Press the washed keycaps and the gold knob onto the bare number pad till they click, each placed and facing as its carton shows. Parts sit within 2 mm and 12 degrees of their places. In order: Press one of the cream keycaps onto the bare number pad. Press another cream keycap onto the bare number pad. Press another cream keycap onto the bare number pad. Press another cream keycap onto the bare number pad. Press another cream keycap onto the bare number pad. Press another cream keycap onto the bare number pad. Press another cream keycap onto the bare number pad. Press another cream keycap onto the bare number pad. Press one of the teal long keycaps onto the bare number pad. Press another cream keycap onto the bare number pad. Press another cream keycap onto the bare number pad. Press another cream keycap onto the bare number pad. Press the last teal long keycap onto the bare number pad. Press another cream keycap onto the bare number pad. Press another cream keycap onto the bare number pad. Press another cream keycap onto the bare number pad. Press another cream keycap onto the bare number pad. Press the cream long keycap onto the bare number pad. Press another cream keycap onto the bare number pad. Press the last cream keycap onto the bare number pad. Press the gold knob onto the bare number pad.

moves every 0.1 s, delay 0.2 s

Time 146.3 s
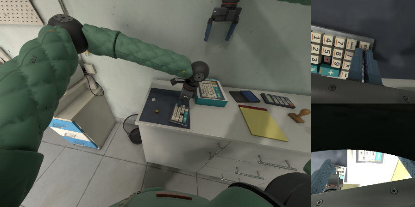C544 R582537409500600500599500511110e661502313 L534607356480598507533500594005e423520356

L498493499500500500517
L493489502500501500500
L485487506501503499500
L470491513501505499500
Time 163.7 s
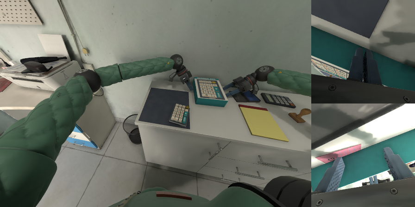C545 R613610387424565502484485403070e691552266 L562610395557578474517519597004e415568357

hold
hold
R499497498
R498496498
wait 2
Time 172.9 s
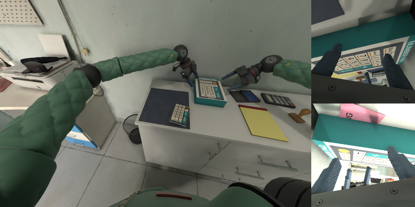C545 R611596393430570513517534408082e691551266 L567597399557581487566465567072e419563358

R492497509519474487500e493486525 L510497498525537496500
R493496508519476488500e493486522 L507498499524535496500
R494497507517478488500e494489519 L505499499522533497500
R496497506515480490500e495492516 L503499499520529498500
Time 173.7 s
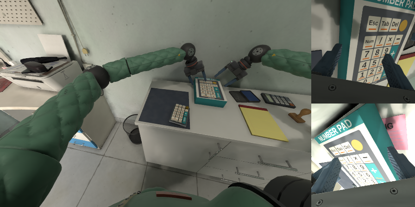C545 R606597400447584511575552459082e688544278 L573598399551585488579448468072e428565359

R498513502501499499500 L501512502
R499511500 L500510501501500500500
R499507499 L500507500
R499502499
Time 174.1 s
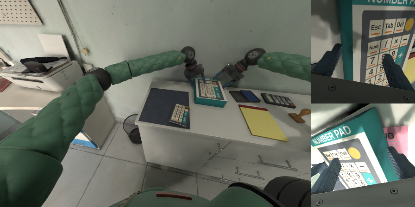C545 R606602401448585511577552462082e687544280 L574603400551585488577448463072e429567359

L499499499
L499498499
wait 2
R497498500 L501498499
R495498500 L503498498
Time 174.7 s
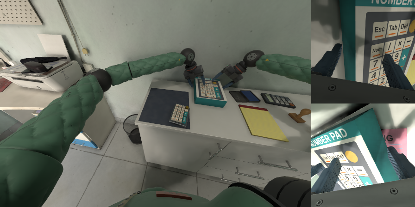C545 R606603401448585511577552462082e687545280 L574604400551585489577449462072e429568359

R494498500 L504498498
R495498500 L504498498
R495498500 L503498498
R496498500 L503498498
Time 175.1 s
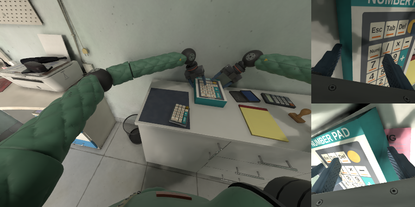C545 R604603401448585511577552462082e687544281 L575604400551585489577449462072e430568359

R496498499 L503499498
R496499499
hold
R496498499501500501500 L502498497
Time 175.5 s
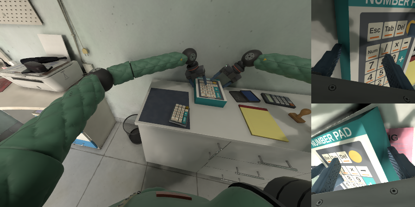C545 R604603402449585511577551462083e687544282 L576604400550586489578449463073e431568359

R496497499 L502497497
R496496498502500501500 L502496497501501498500
R496493498504500501500 L502494496503501498500
R496491497505501500500 L502493495504501498500
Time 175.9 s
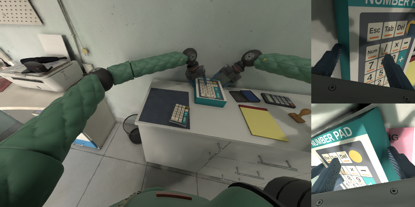C545 R604603401449585512578551463083e687544281 L576604400550586489578450462073e431567359

R496490497505501500500 L501492495505501498500
R496491497505500500500 L501493495505500497500
R496492497505500501500 L501494496504500497500
R496493497504500501500 L502495496503501498500
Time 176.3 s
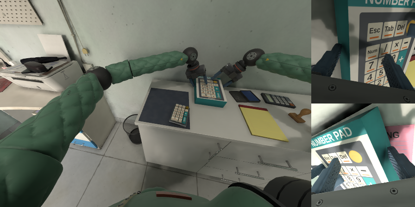C545 R603601401451585517578552466083e687545279 L576602399551586494577451459073e429566359

L502496497
L502497497
hold
hold
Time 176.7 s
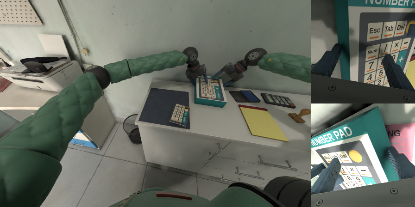C545 R603599400451585520579553468083e688546277 L576601399552585497577452458073e428565359

R496496499502501501500 L502497497501501498500
R496494498 L502495496502501498500
R495492497504500501500 L502494495504501498500
R495491496505500500500 L502492494505500498500
R495489495507500500500 L502491493506501497500
R495488494508500500500 L501490492507501497500
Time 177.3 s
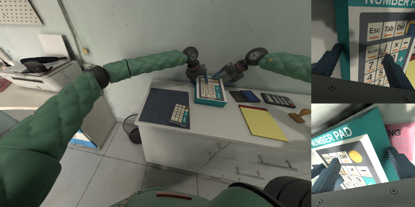C545 R603598400452585522579553469083e689546275 L576600398553585500576453456073e427564359

R495487494508500500500 L501490493507501497500
R495487494508500500500 L501490493507501497500
R495487494508500500500 L502490493507501497500e498495500
R495488494508500500500 L502490493508501497500e498495500
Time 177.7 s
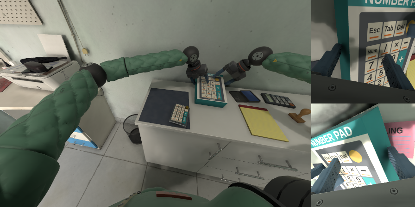C545 R603594398454583530580554474083e690548271 L575597396554584508576455452073e424561359

R496487494508500500500 L502489493508501497500
R496488495508500500500 L502491493507501497500
R496488495508500500500 L502491494507501497500
R496488495508500500500 L503491494508502497500
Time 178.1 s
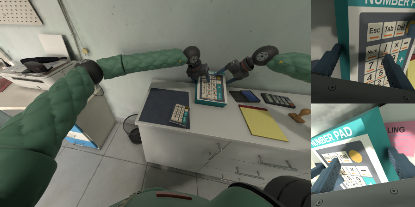C545 R603589396456580540582554481083e692550265 L575593395556581518575460447073e420557359

R497488495509500501500 L503490494508502497500
R497489495509499501500 L504490494508501497500
R497489495509499501500 L504491494507501497500
R497489495508499501500 L504492494507502496500
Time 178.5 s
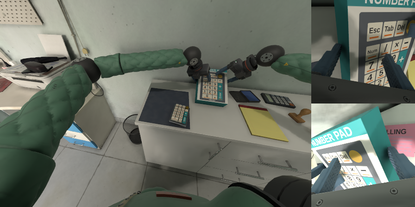C545 R603586394457577547582555486083e692552261 L575590393558578525574463443073e419555359

R497490495508499501500 L503492495508502496500
R497490495509498501500 L503492495508502497500
R498490495509498501500 L503492494507502497500
R497490494509498502500 L504492494507502497500
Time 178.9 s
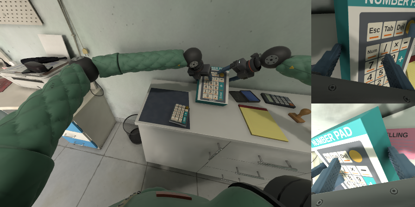C545 R603582392457571556583555494083e693555254 L576587392561572534572468439073e417554359

R497490494508498502500e500510490 L503493494508501497500
R497490493508498502500 L503493493508501497500
R497490493509498502500 L503494493508502497500
R496492492509498502500 L503493493508502497500
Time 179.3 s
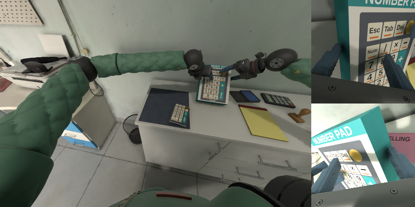C545 R604579390456565562583555501083e694558250 L576585391562567540572472436073e416554358

R496492492509498501500 L502494492507502497500
R496492492508497501500 L502494492507502497500
R496492493507497502500 L502495493506502498500
R496493493506498502500 L502496493505502498500
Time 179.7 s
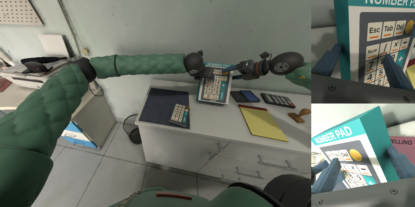C545 R604576388455558568583555509083e694563244 L577583389564561547571477433073e415555358

R496495494505498502500 L502497494504502498500
R496496496504498501500 L502497494
R496497497
hold
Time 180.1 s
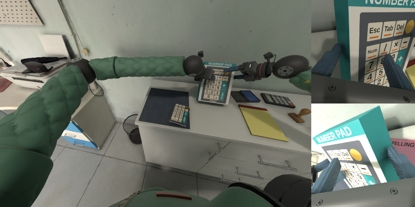C545 R604574385453552571583555515083e694565239 L576582388566556550570480431073e414556358

hold
hold
R496497498502499502500 L502498497501501499500
R495497497503498502500 L502498495502501499500
R495496495504498501500 L501497493502502499500
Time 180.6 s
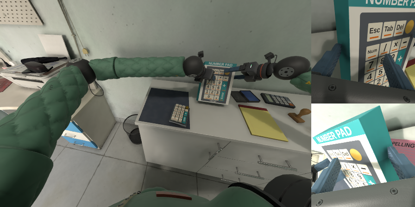C545 R604574385453551572583554516083e694566238 L577581387566555551570480431073e414556358

R495495493505498501500 L501496492503502499500
R494494490506497501500 L501495491504502498500
R494494488507497502500 L500495489504502498500
R494494488507497502500 L500495488503502498500
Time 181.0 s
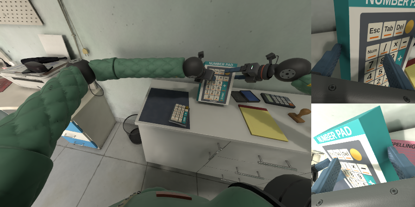C545 R604573383452547574582553520083e693567236 L576581386566554553570482431073e414557358

R494494488506496502500 L500495488503502499500
R494495488505496501500e498509492 L500496488503502499500
R494495488505497502500 L499496488503502499500
R494495488505497502500 L499496488
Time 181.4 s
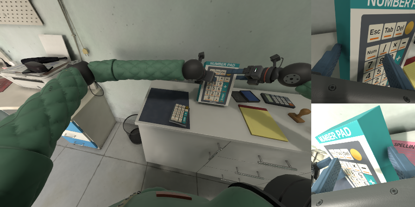C545 R603572379449541576581552527083e693571230 L576579382567550555569484429073e413558358

R494496488504496502500 L500496488502502499500
R494496488503496501500 L500497488
R494496488503497502500 L499497487501502499500
R494497488502497502500 L499497487501502499500
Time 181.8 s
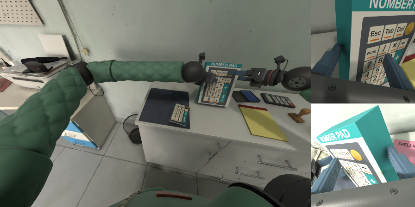C544 R602570375447536577580550532083e692575225 L575578378568547556569486429073e412558358

R494497488502497502500 L499498487501502499500
R494497489e498508495 L500498488501502499500
R494497489501497501500 L500499488
R494498488501497501500 L499499488
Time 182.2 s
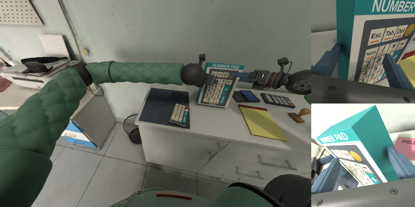C544 R601570370444533576579550536082e691577220 L574577374569546556568487428073e411559358

R494498488 L499499487
R494498488501498502500 L499500487500502499500
R494498489 L499500487
R494499489501498501500 L499500487
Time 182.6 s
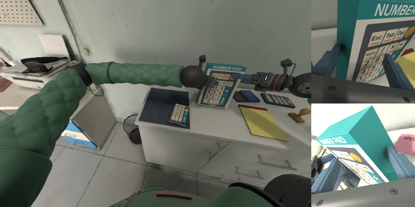C544 R601569365442532575578550538083e689581215 L573577370569545557568487428073e410560358

R494499489 L500500488
R494499489 L500501488
R494499489e497507495 L499501488
R494499490 L499501489
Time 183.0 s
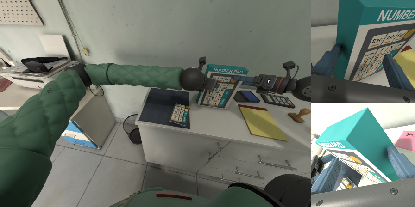C544 R600569362442531575577550539083e688582212 L572577366570545556567487427073e410561358

R494500492 L500501490
R495499494 L500501492
R495499495 L501501494
hold
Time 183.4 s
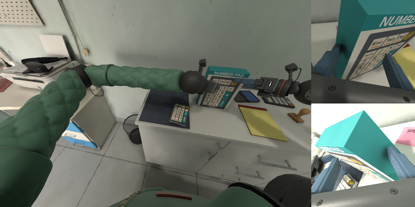C544 R599570358442531575577550539083e687585209 L571577362570544556567487427073e410561358

hold
hold
R497498499 L500500499
R499498499 L498499499
R502498498 L496499499
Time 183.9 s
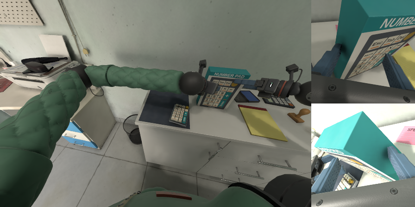C544 R599570357442531575577550539083e687585208 L571578361570544557567487427073e410562358

R504498496 L493499499
R508498494 L489498498
R510498492 L486498497
R514497491 L483497498
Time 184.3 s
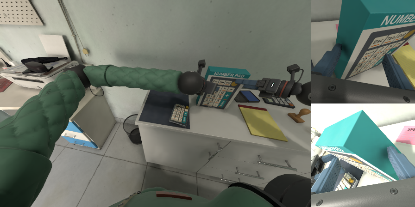C544 R600570356441531574576551540082e686587206 L569578361570545556567487427072e407562357

R518496491500500501500e493513488 L479496500
R523492490499500502500e492516488 L473492501
R527489489498501503500e491516489 L469487500
R529483487495503506500e492510490 L466479501
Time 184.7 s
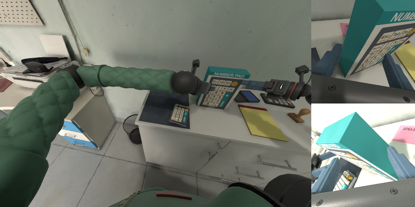C544 R606570353440530574576551540082e684590201 L563577361570545555566486427072e401561355

R531479486493504509511 L466473501500500500516
R529475488492504510500 L468469501
R527474489493504509508 L470467500500500500525
R522474491494503508500 L474467500
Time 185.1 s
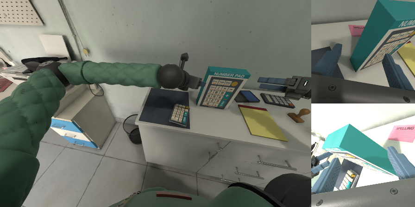C544 R618564349441530575573559534090e680596195 L550570362570544555566486426072e387555351

R517477492495502506500e502498503 L479471500500500500507
R512482494496502504500e502499504 L486478500
R507489496498501502500e502499503 L492487500
R503494498 L496494499
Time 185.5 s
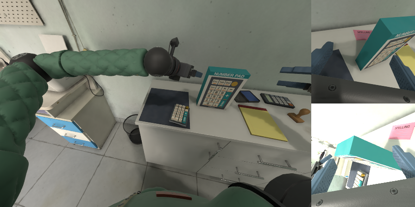C544 R628554345440530574567570525098e680595194 L539557362570544555566486427100e376546346

R500497499500500501503 L498497499
hold
hold
hold
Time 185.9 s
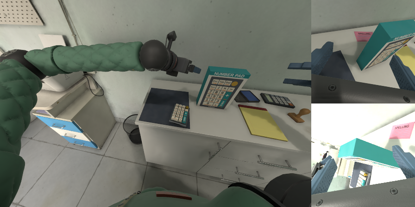C544 R630551344440530574565572523098e680594194 L537554363570545555566486426100e374543344

hold
hold
hold
hold
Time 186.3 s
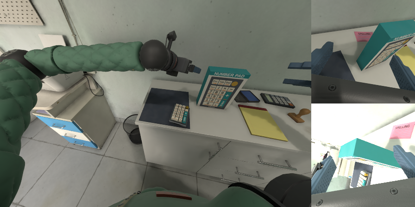C544 R630551344440530574565573523101e680595194 L537554363570545555566486427100e374543345

hold
hold
hold
hold
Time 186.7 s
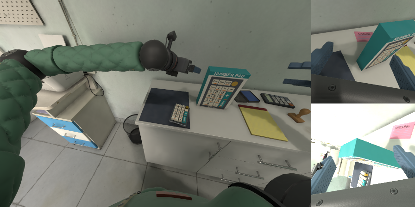C544 R630551344440530574565573523101e680595194 L537554363570545555566486427100e374543345

done
